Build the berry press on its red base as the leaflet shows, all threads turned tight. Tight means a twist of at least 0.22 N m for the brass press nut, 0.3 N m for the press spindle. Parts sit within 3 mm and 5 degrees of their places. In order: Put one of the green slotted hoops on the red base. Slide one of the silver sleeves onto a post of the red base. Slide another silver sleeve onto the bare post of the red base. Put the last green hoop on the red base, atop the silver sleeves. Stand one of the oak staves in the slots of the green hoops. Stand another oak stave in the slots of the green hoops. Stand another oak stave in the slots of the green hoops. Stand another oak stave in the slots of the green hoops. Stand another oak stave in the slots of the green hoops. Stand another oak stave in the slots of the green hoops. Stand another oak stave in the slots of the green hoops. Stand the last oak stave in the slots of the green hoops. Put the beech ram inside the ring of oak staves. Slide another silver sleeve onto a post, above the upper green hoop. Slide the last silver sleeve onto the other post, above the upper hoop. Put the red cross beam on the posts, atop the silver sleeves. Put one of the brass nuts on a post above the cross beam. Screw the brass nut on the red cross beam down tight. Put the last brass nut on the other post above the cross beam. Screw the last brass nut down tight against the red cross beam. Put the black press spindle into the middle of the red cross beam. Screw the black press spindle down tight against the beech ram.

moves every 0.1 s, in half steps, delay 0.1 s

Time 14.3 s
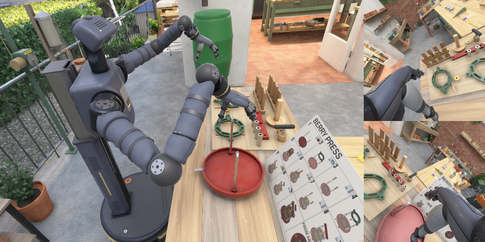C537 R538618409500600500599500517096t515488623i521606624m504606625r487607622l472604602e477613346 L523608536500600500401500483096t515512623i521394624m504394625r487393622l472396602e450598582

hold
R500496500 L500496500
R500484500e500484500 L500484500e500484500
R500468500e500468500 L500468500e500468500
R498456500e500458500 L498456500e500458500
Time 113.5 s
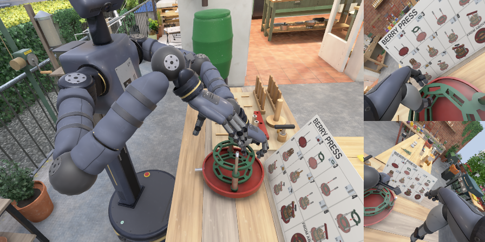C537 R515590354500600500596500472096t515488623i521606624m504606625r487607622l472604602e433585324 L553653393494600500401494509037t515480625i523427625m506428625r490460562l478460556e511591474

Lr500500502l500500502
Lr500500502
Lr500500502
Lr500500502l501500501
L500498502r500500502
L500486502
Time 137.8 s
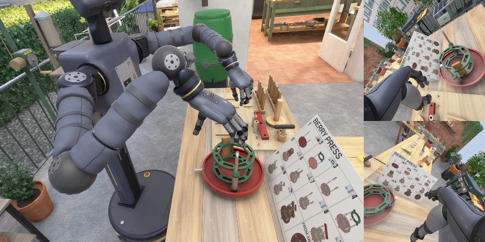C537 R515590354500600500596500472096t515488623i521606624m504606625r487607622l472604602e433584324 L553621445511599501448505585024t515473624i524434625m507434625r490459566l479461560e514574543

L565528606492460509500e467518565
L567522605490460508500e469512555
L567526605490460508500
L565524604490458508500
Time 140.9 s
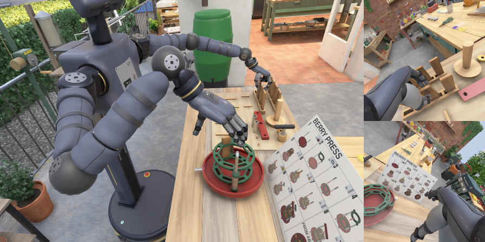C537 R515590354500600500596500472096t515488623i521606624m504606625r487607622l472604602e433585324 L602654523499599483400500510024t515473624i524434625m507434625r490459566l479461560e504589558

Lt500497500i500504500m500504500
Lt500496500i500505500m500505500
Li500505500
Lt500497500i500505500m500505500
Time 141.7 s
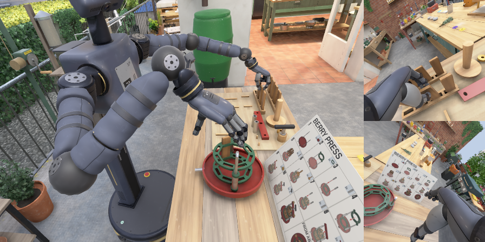C537 R515590354500600500596500472096t515488623i521606624m504606625r487607622l472604602e433585324 L602654523499599483400500510008t515467624i524444626m507443625r490459566l479461560e504589558

Lt500501500i500503500m500505500
Lt500494499i499503499m499502499r500500499
Lt501487496i499504497m499503497r500500497l500500497
Lt502481494i498506497m499505496
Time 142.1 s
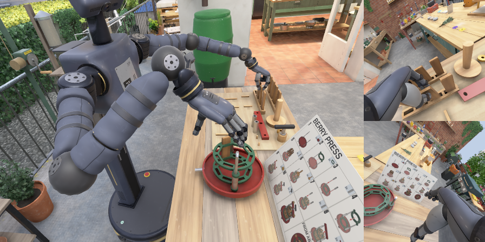C537 R515590354500600500596500472096t515488623i521606624m504606625r487607622l472604602e433585324 L602654523499599483400500510006t515467624i524446626m506445625r490459565l479461559e504589558

Lt502484494r500500497l501500497
Lt502484495i498509497m500508497r500500497l501499498
Lt501485495l501499498
Lr500500497l500500498
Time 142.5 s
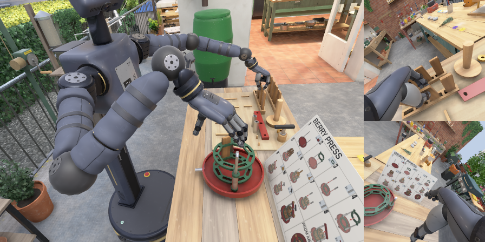C537 R515590354500600500596500472096t515488623i521606624m504606625r487607622l472604602e433585324 L602654523499599483400500510005t515465624i524446626m507445625r490459561l479460556e504589558

Lr500500497l500500498
L500498500
L498486500r500499497l500499498
L498470500
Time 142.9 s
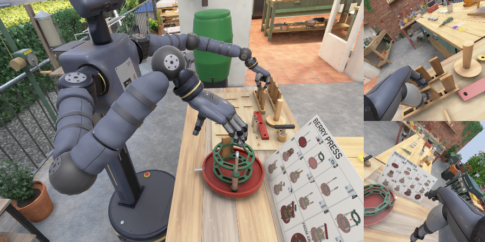C537 R515590354500600500596500472096t515488623i521606624m504606625r487607622l472604602e433585324 L602653523499598483400500510005t515466624i524446626m507445625r490459558l479460553e504588559

L500442500
L500414500t502484495r500499499l500499498e498462512
L500390500e498454512
L498380498e500454508
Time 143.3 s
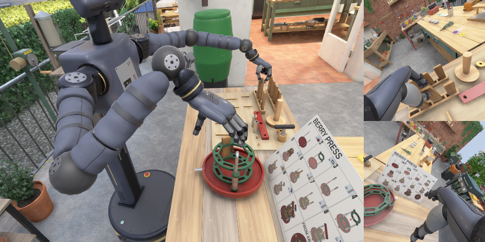C537 R515590354500600500596500472096t515488623i521606624m504606625r487607622l472604602e433585324 L602636523499599483400501510005t515466624i524446626m507445626r490458557l478458551e503581561

L492382480r499499499
L484394458500498502500
L469434427500494502500
L459474396500492500500
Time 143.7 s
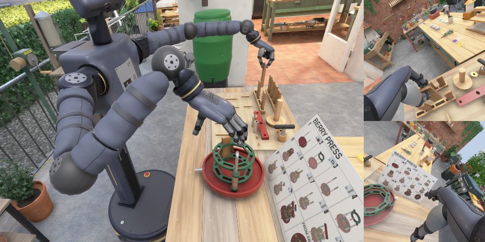C537 R515590354500600500596500472096t515488623i521606624m504606625r487607622l472604602e433585324 L598615515499598483400500507005t515465624i524446626m507445626r490457556l478458551e503574562

L453496383500492500500e514486482
L452500381500492500500
L452502381500490502500
L452502381500488502500
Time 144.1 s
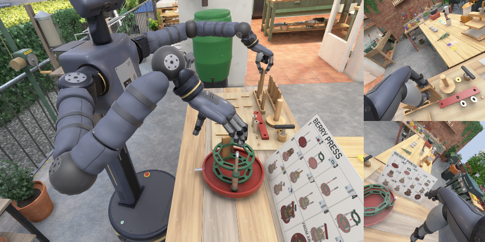C537 R515590354500600500596500472096t515488623i521606624m504606625r487607622l472604602e433585324 L588615489500599483400500501005t515465624i524446626m507445626r490457556l478458551e507572556

L451500383500488500500
L453500383500488500500e535486433
L453500383500486502500
L451500383500486502500
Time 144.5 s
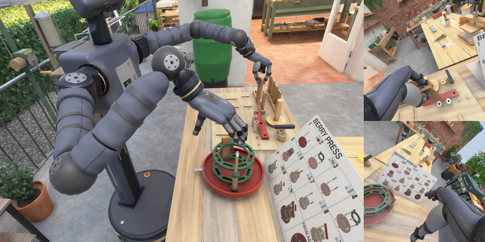C537 R515590354500600500596500472096t515488623i521606624m504606625r487607622l472604602e433585324 L577615464501599483400500491005t515465624i524446626m507445626r490457556l478458551e514570542

L452500381500488500500
L451500383500488500500e525490401
L451500383500488500500e521492392
L453500383500488500500e513496390
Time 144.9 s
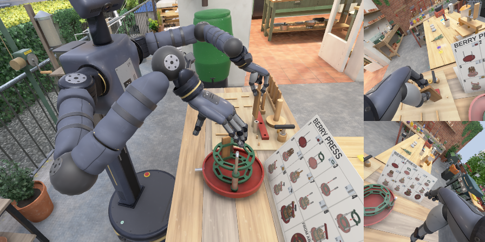C537 R515590354500600500596500472096t515488623i521606624m504606625r487607622l472604602e433584324 L567615438503599483402500482005t515465624i524446626m507445626r490457556l478458551e520569520

L451500383498490500500e504494383
L453502385500490500500e494496381
L458498392500492500500e487496386
L460500403500494500500
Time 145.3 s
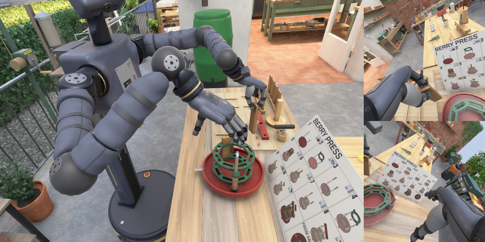C537 R515590354500600500596500472096t515488623i521606624m504606625r487607622l472604602e433585324 L557615413504599484403500474005t515465624i524446626m507445626r490457556l478458551e519568495

L466506424500496500500
L476512444498496500500
L489516471
L496518491
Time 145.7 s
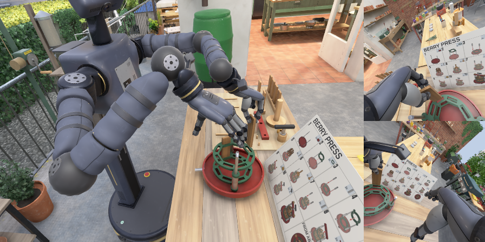C537 R514590354500600500596500472096t515488623i521606624m504606625r487607622l472604602e433585324 L552617400505598483404500472005t515465624i524446626m507445626r490457556l478458551e516570482

L500512500
Lt503484495i498508497m499508496
hold
hold
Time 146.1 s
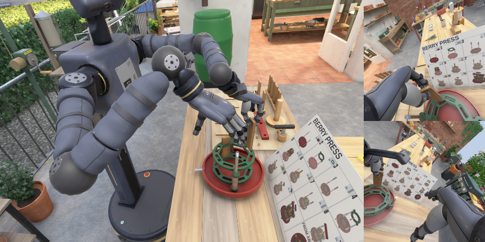C537 R515590354500600500596500472096t515488623i521606624m504606625r487607622l472604602e433585324 L552619400505598483404500472005t516465624i524446626m507445626r490457556l478458551e516571482

hold
hold
L500500500502498498500
L500502500503498496500
L498502500503498496500
